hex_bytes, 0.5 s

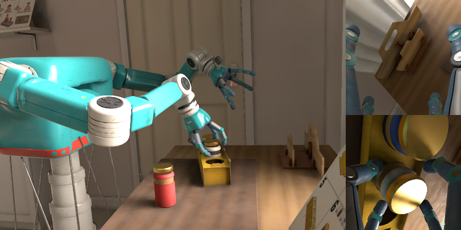R 103 267 979, 46 88 12, 77 -34 -54, 69, tips 0 -42 123, 41 0 123, 0 41 123, -42 0 123. L 231 120 1122, 65 58 -49, -61 1 -79, 126, tips 0 72 123, 72 0 123, 0 -73 123, -68 0 126. Base. Camera 364, -1 16 99, 100 7 0

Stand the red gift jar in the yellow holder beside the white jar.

87487C6C0800800800735800800800800800800800800800800800800800800800800800800010800800800800800800800800800800800800800800800
